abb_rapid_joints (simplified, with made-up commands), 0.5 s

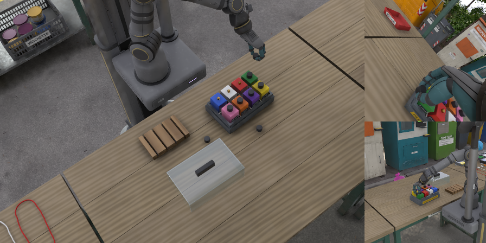R joints -37 1 24 120 -45 44 83, 322 309 126, 0 0 -100, 99 12 0, 15, tips 13 26 104, 20 54 105, 6 54 105. Torso joints 521. Base. Camera 1025 -375 1285, -47 23 -85, 57 81 -10
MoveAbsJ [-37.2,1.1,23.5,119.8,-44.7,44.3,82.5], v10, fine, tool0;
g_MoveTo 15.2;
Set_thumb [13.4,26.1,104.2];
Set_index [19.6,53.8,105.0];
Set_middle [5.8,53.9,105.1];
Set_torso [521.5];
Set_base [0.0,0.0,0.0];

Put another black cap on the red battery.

MoveAbsJ [-30.2,-4.4,17.9,124.6,-42.7,52.6,92.4], v300, fine, tool0;
g_MoveTo 0.4;
Set_thumb [13.4,35.5,101.7];
Set_index [18.8,49.9,104.0];
Set_middle [5.5,48.1,103.2];
Set_base [0.0,0.1,0.0];
